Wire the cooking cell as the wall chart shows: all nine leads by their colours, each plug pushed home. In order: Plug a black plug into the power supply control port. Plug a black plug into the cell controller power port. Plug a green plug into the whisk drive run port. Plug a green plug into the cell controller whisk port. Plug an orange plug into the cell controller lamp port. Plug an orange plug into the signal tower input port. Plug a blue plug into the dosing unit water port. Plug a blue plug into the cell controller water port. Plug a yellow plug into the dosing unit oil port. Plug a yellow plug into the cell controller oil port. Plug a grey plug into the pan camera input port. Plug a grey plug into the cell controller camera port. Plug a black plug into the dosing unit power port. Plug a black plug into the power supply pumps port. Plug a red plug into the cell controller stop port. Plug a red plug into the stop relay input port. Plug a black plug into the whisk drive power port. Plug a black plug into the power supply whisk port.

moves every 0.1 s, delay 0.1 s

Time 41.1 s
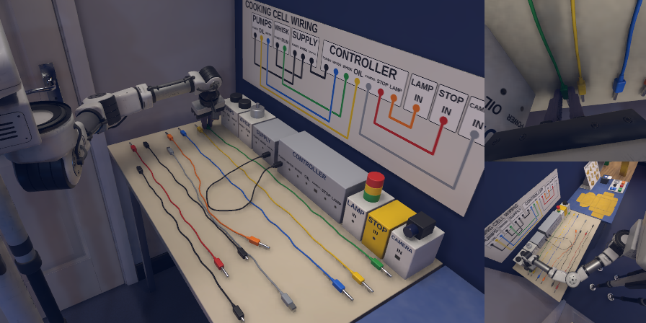C534 R465675574490594533415509448013e398624502

R499476491499514501500
R499477490499518501500
R500478488499520501500e481489499
R501480486499520501500e482488499
R503482483499520501500
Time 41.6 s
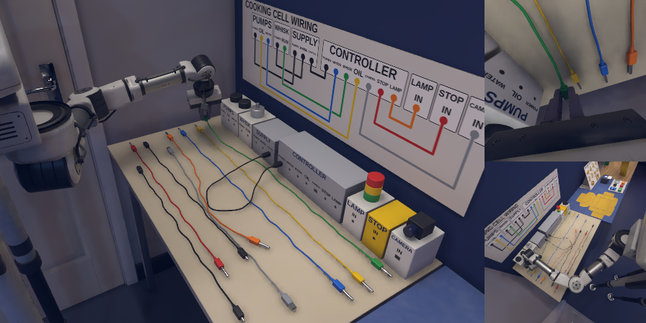C534 R465663568499594535403508477013e389618502

R504486480499520501500
R505489479500520502500
R506492477500520502500
R507496476500520501500
R508498476500520501500e488500497
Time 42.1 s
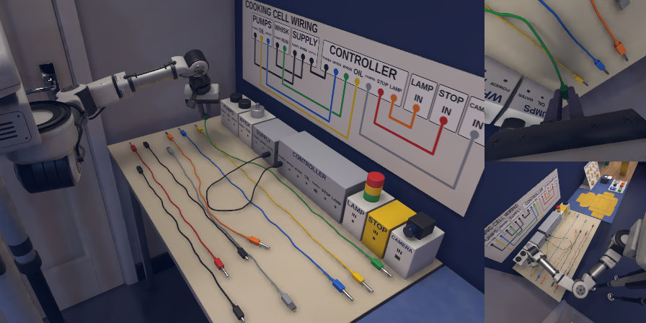C534 R468657557509594534401505513013e382618501

R508500476500520501500e489501497
R509501476500520501500e492500498
R509502476499520501500
R510502478500520501500
R513504479500520501500
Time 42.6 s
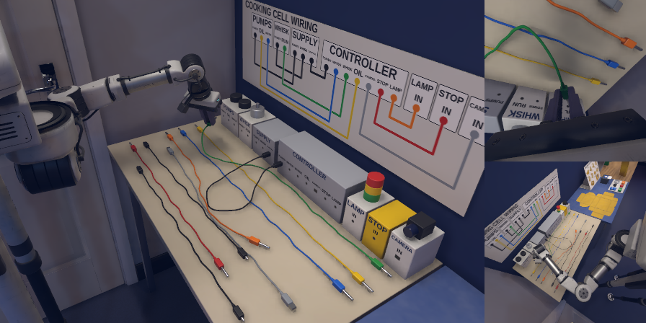C534 R472658545519594529412503548013e378619499

R516506482500520501500
R519509485500520500500
R520510489500520500500e509503502
R521512493501520500500
R519511496501518500500
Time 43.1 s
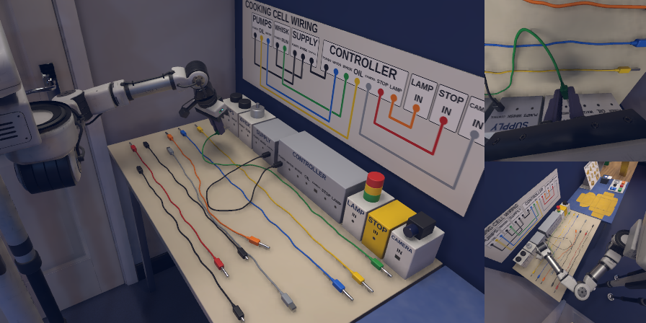C534 R482662538527594522435501576013e381621500

R516511498501515500500
R514509500500510500500
R511507501500505500500
R508505500
R504502500
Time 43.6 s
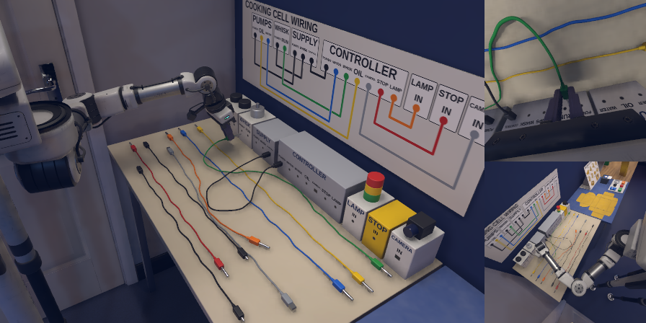C534 R489667537530594518448501585013e386624501

hold
hold
R500500501
hold
hold
hold
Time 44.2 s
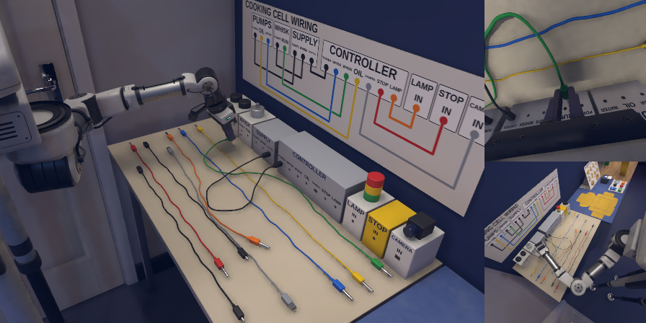C534 R489667538530594518448501585013e387624501

R505500497
R509500495
R510500496
R508500500
R506500503
R507500504e505496501
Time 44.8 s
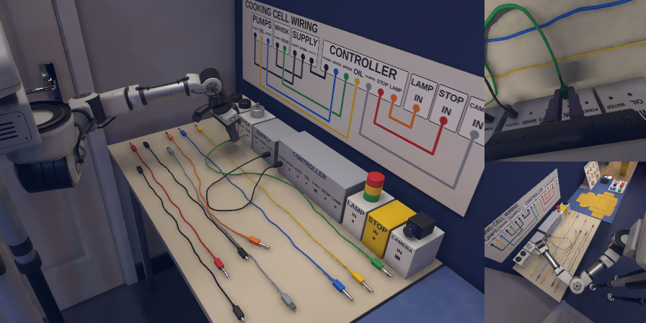C534 R493667537530594518448501585013e390624501

R509501505501500499500
R511500506
R512499508
R511499507501500499500
R511499507
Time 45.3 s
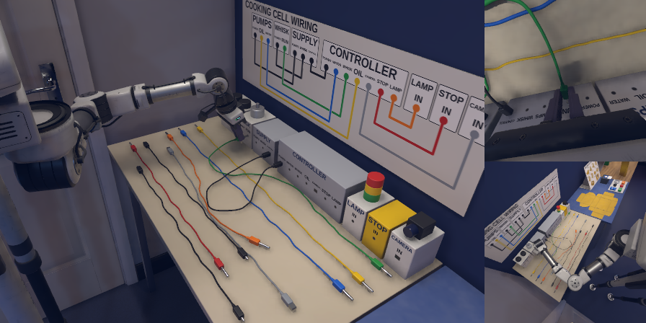C534 R498667539530594518448501585013e395623502

R511499507
R511499507
R509499506
hold
hold
